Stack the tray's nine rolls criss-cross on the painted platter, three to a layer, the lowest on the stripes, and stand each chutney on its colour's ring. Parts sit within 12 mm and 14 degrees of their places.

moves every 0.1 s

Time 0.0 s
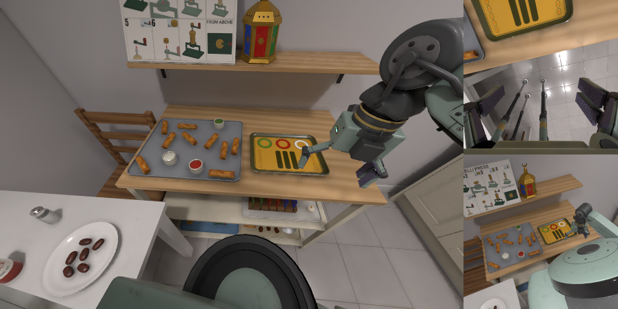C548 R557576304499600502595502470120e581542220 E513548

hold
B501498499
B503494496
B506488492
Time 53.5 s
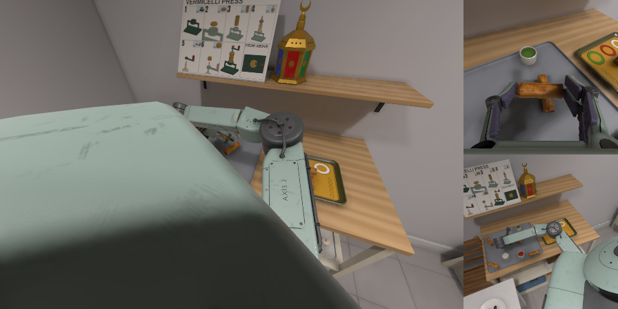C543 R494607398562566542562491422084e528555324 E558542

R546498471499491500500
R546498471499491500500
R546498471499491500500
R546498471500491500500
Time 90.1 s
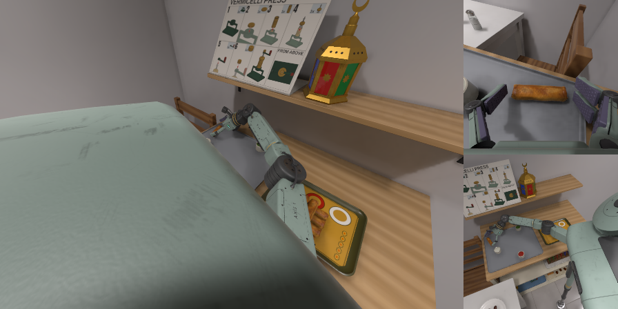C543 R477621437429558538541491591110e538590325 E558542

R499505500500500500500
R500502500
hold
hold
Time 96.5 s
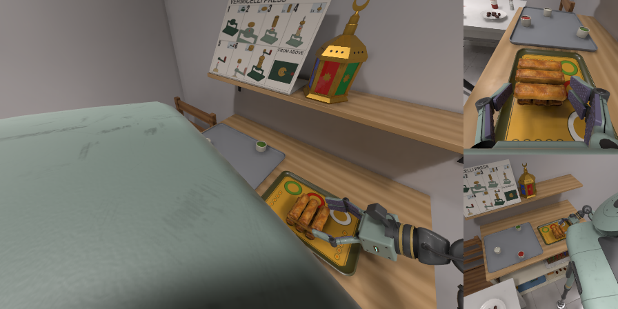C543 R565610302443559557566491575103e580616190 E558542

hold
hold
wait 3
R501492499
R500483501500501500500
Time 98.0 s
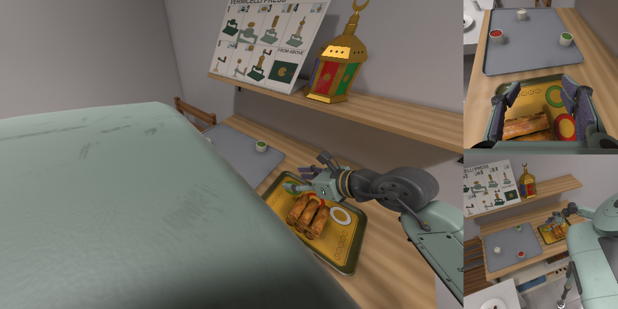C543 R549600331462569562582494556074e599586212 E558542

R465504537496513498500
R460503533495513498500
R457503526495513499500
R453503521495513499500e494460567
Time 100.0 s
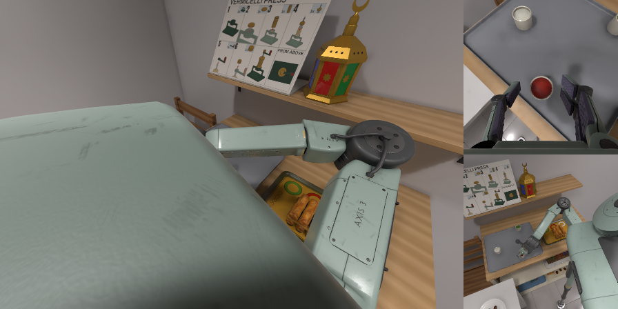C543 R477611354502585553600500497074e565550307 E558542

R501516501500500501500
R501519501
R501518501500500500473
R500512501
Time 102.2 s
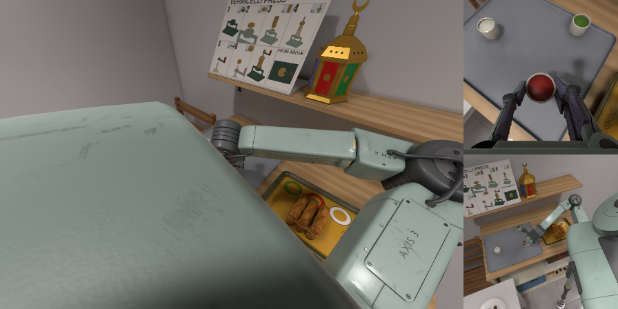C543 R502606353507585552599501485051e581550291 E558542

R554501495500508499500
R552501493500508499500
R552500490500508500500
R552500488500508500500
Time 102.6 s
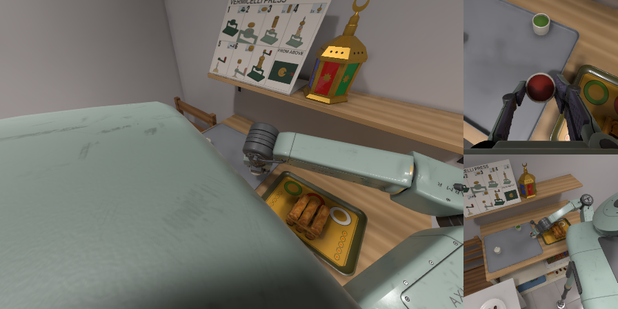C543 R526606350513585551596501473051e593553273 E558542

R552501484500508499500
R550501481500508499500
R548500479500508500500
R549500476500509500500
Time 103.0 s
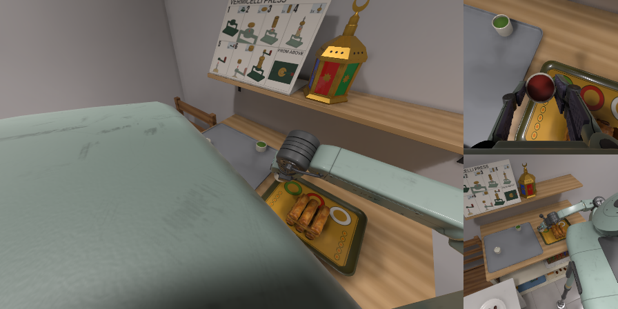C543 R547606341519585550593501462051e600557251 E558542

R548501474500509499500
R545502473499508499500
R544504474499507500500
R542507475500507500500
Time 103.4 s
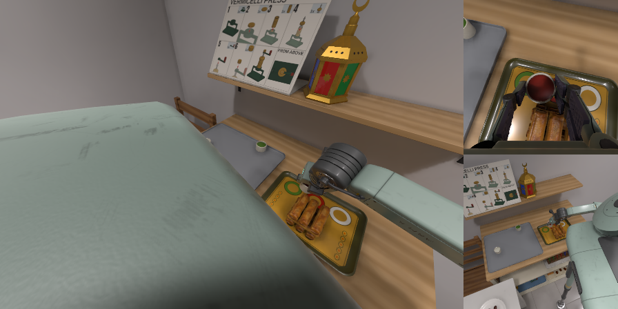C543 R568608329525585547587501451051e601562228 E558542

R530512482500505500500
R516514491500503499500
R507509496
hold
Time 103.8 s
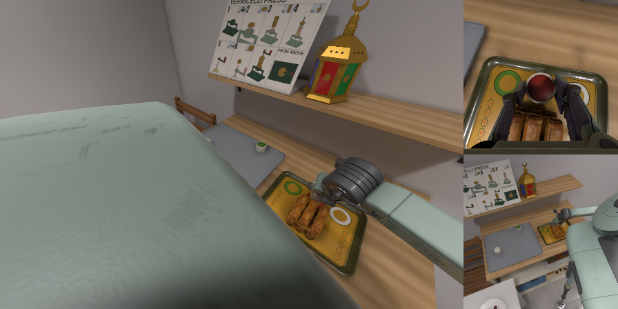C543 R574612325528584546585500448051e600566218 E558542

hold
hold
R500508501
R501516501499501501500
R501517501
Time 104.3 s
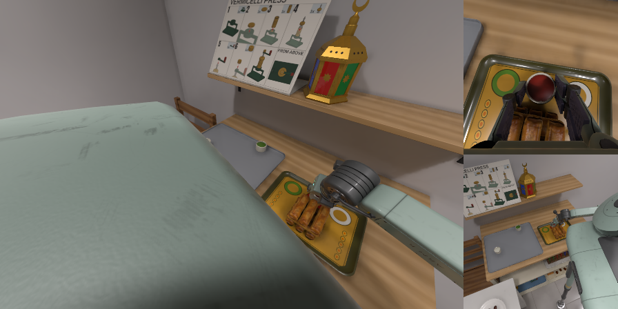C543 R574616326527585545585500447051e601567219 E558542

R500512501500500500510
R499506500500500499508
R500502500500500500500
R500500500
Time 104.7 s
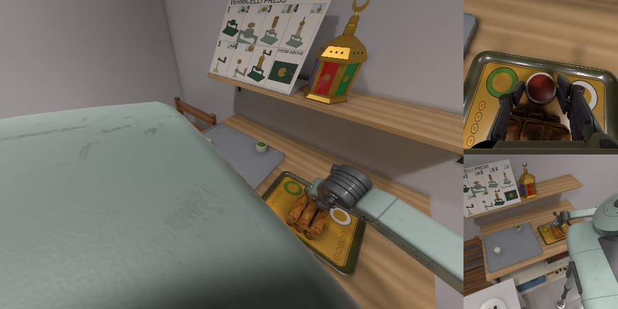C543 R574619326528585545585500447059e601569219 E558542

hold
hold
hold
R500491499
R498481501
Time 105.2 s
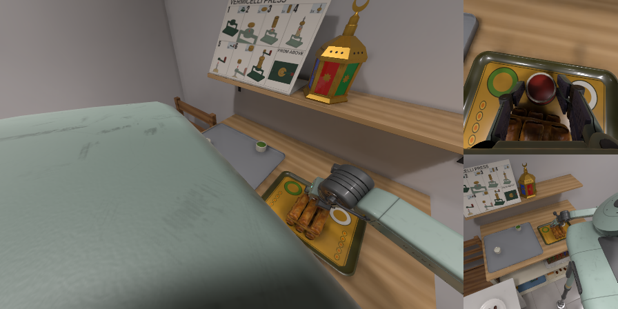C543 R574618326527585545585500447059e601568219 E558542

R491474512501500499500
R483474525501500499515
R478481538502500498500
R475490545503500498500
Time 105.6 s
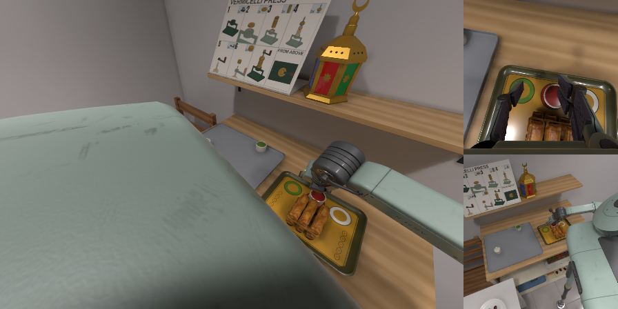C543 R568607336529584546585500447066e602561233 E558542

R474495548503500498500
R475497547503500498500
R474498548504500498500
R475499547504500498500
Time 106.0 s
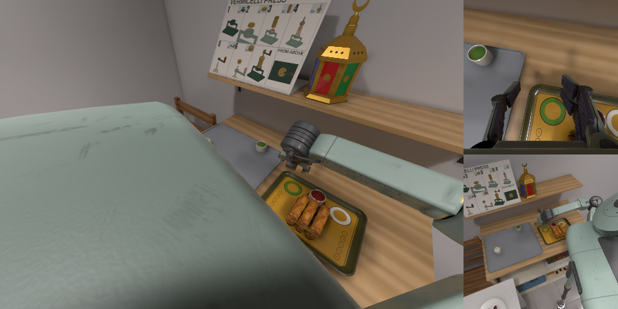C543 R557606357532581550585500447074e598556259 E558542

R475499547503499498500
R475499547503499498500
R474499548504500498500
R475501547504500499500
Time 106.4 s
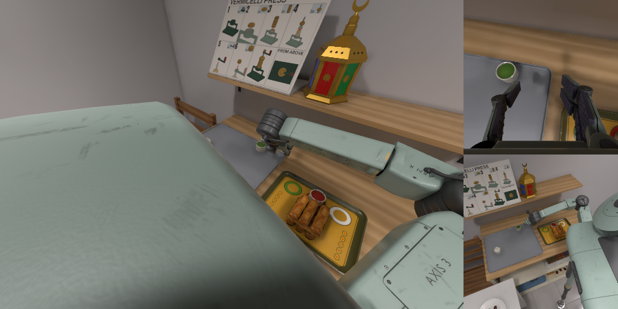C543 R545605378534578553585499447074e589555282 E558542

R476505546503500499500
R477510544503500499500
R482513534502499499500
R489512522
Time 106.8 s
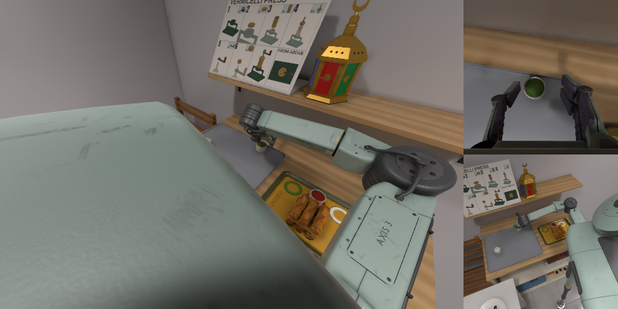C543 R536609396535575556585500447074e578558298 E558542

R496507510
R499503503
hold
hold
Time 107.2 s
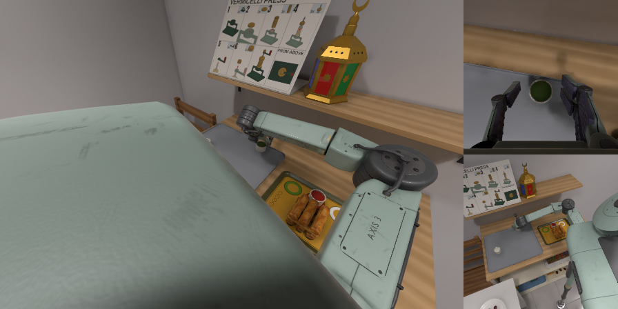C543 R534610398535575556585500448074e577560300 E558542

hold
R500509500
R501517500
R501520501500501500500
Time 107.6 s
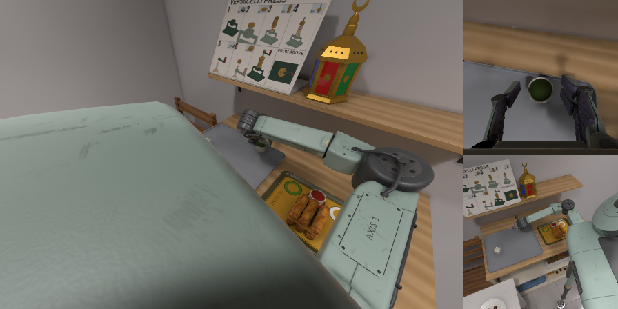C543 R535615399535575556585500448074e577562300 E558542

R501518501500501500473
R500512501
R500506500
R500502500
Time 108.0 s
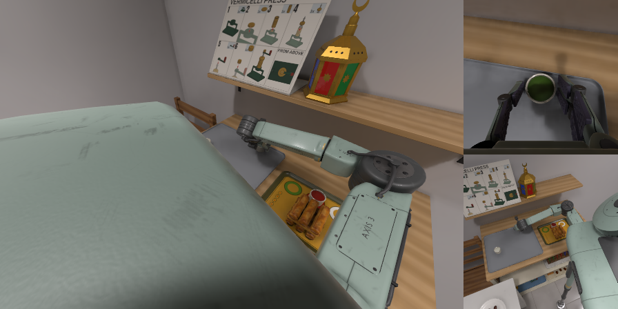C543 R535620399535575556585500447057e577564301 E558542

hold
hold
hold
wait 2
R500492500
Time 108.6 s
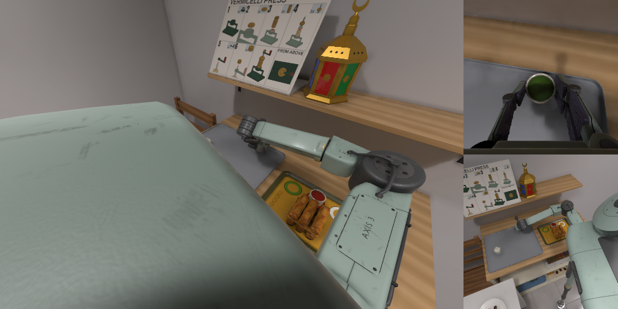C543 R535620399535575556585500447051e577564301 E558542

R501483498
R504473490500503500500
R508468480501507500500
R513476468500511500500
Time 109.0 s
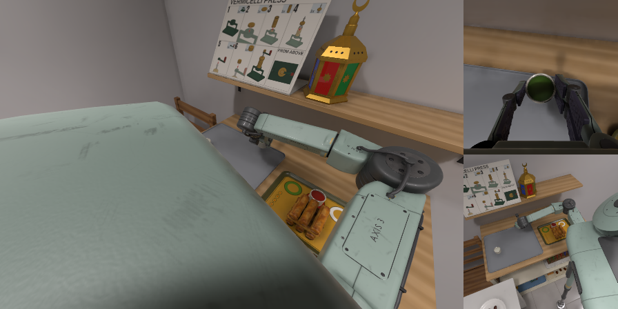C543 R536609394538575555582500443051e578559298 E558542

R517487458500515500500
R519496454500516500500
R519500453499516500500
R519501452499517500500
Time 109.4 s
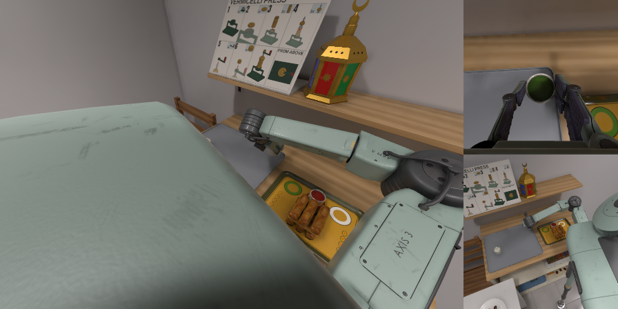C543 R544606375548575545568501427051e584555290 E558542

R520501451499518500500
R520502452499517500500
R519503452500517500500e508488478
R518505453500516499500e505481477
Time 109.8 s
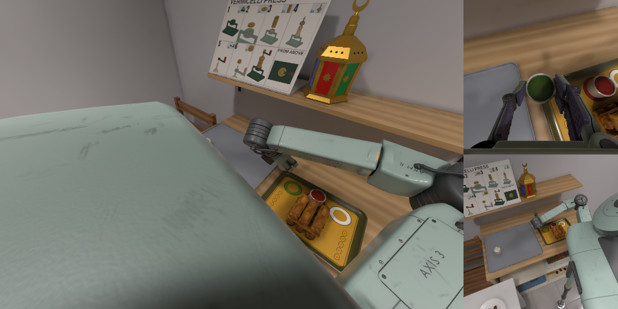C543 R552607354558575532547501412051e589552280 E558542

R516508457499515500500e506488480
R512512470499511500500
R508515482499507500500
R503510493
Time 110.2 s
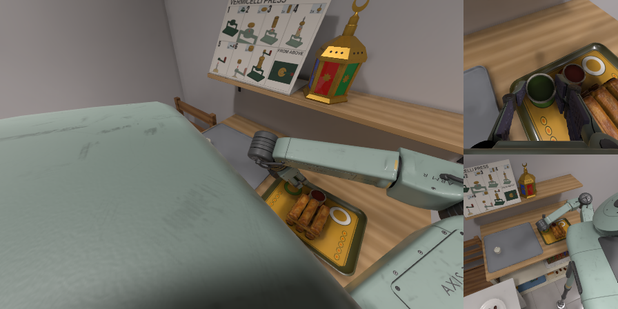C543 R558611340563575522532501405051e591550274 E558542

hold
R500500499
hold
R500502500
R500509501
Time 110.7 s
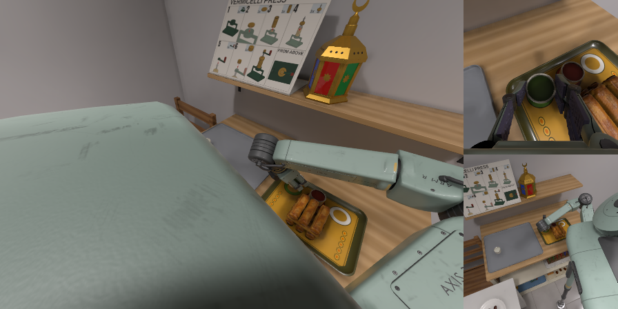C543 R558613340563575521532500405051e591550274 E558542

R500515501500501500500
R500515500
R500512500500500500510
R500507500500500500508
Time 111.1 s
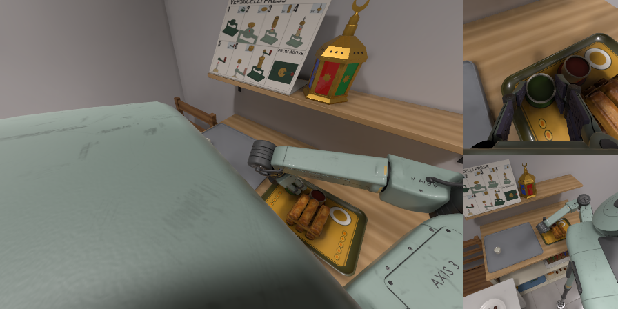C543 R558619340563575521531500405051e591553276 E558542

hold
hold
hold
hold
R500491500
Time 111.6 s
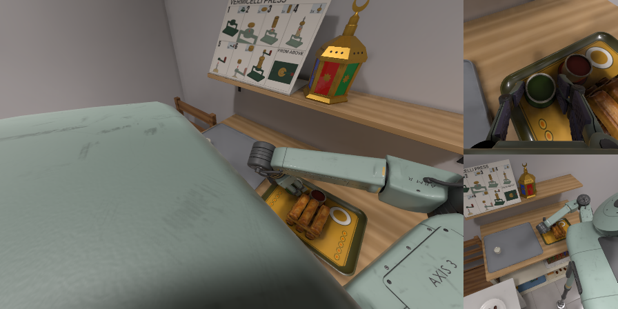C543 R558619340563575521531500405059e591553276 E558542

R498480500500499500500
R492469503500498500500
R485463507500495500515
R473469517500490499500
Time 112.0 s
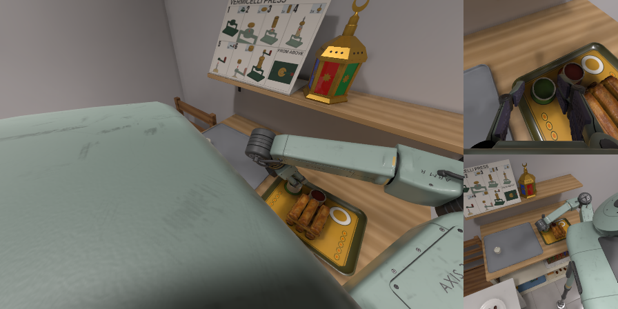C543 R554607342562575523535500406060e589547276 E558542

R463482526500486498500
R457492531501484498500
R456496531501483499500
R455498531501482499500
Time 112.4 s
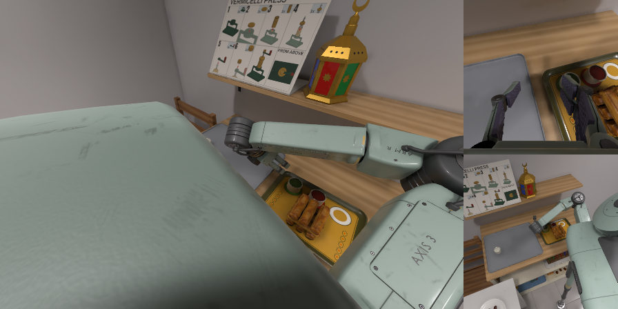C543 R537601354557573538556500417074e580544288 E558542

R456499531502483499500
R454499532502482499500
R455498532502482499500
R455498532502482499500
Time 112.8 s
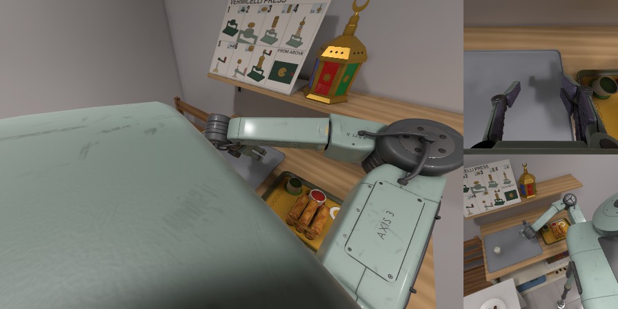C543 R517601368547571552575500434074e571545299 E558542

R455498532502482499500
R455499531502482500500e481510520
R455499531502482500500e484523522
R456499532502482500500e483523521
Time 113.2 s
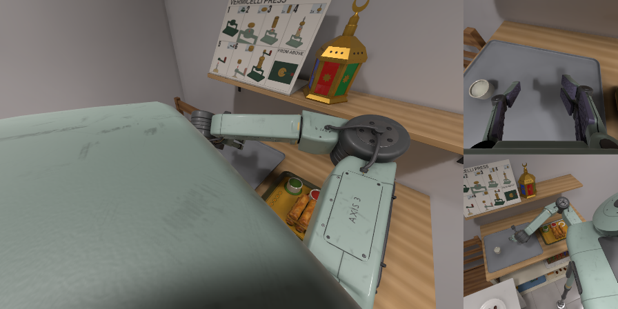C542 R497600382532570564590500456074e561550309 E558542

R456499532502482500500e481514517
R455501532502482500500
R455506531502482500500
R460514528502484500500
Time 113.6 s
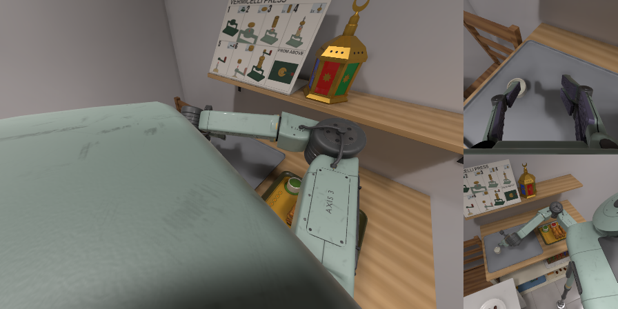C543 R478601395515568572598499481074e552555317 E558542

R464521525502485500500
R474522518501489501500
R484519511501493501500
R493512506
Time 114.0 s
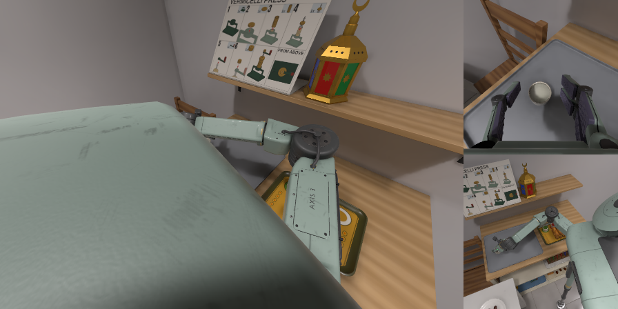C543 R465609404503567574600499497074e546562321 E558542

hold
hold
hold
hold
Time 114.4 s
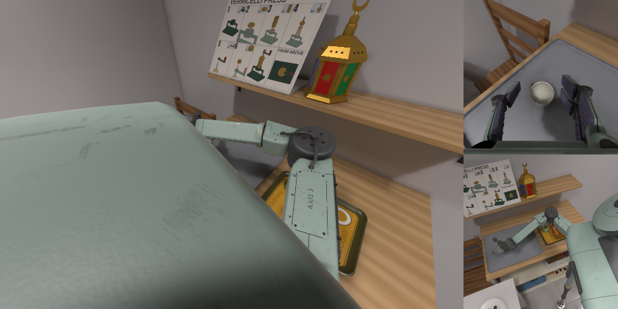C543 R465610404502567574600500498074e546562321 E558542

R501509500
R502517500
R502521500
R501519501500500500473
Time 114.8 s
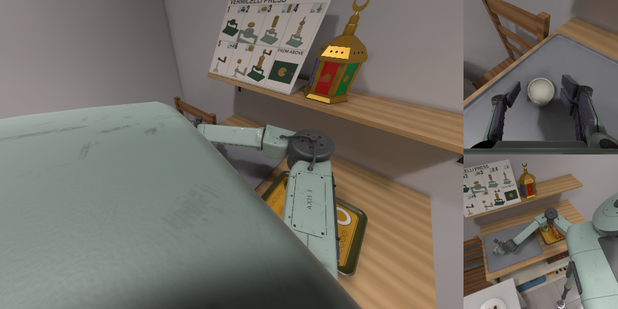C543 R465616404502567574600500498074e546566322 E558542

R500512501
R500506500
R500502500
hold
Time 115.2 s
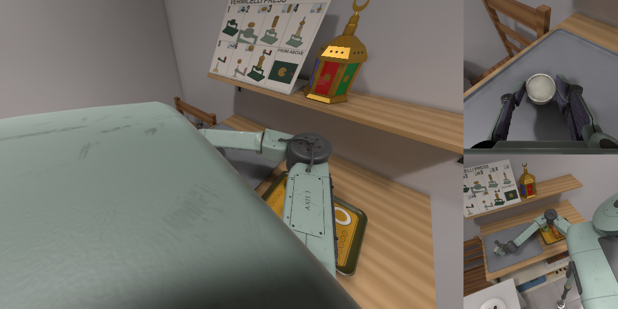C543 R465620404502567574600500498050e546568322 E558542

hold
R500490500
R502480499
R513470493
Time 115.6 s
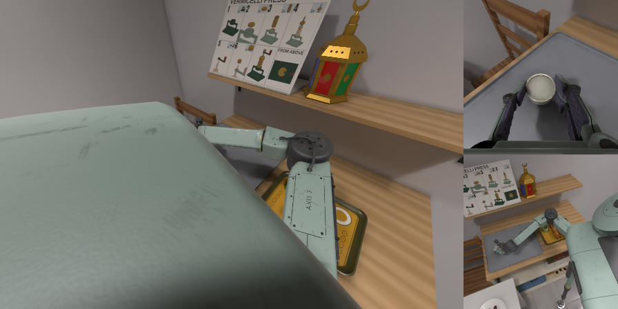C543 R466615404502567574600500498050e547565321 E558542

R525468486e526478484
R538476480
R546489477
R550498475
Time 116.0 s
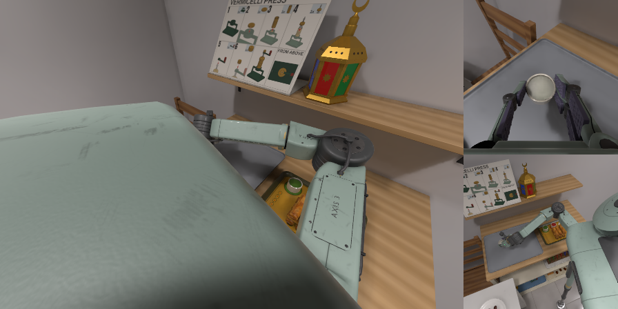C543 R481606396502567575600500498050e561559312 E558542

R551500474
R551500473
R550500474e540497457
R550501473e538498453
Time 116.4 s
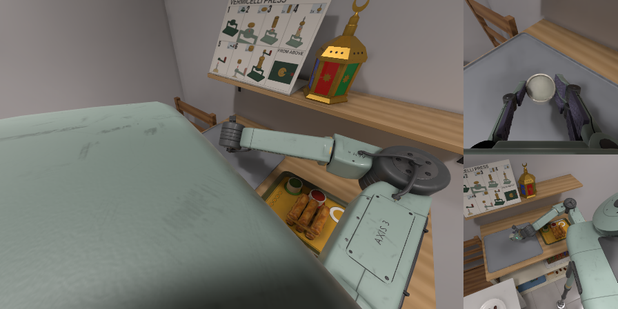C543 R502606385501567575600500498050e580558295 E558542

R550501472e536500449
R549501470e533502446
R548501470e529502443
R547500469
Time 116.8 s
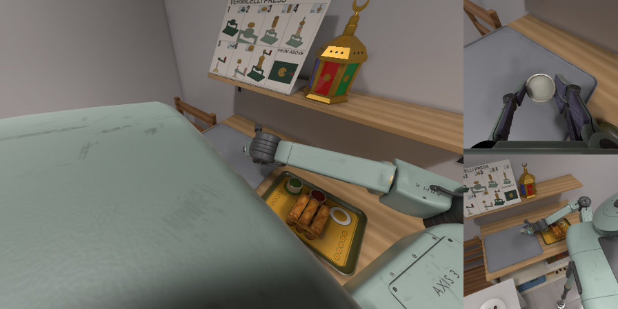C543 R524606372502567575600500498050e595559272 E558542

R545500468
R545501466
R544500465e509504433
R543500464e504502431
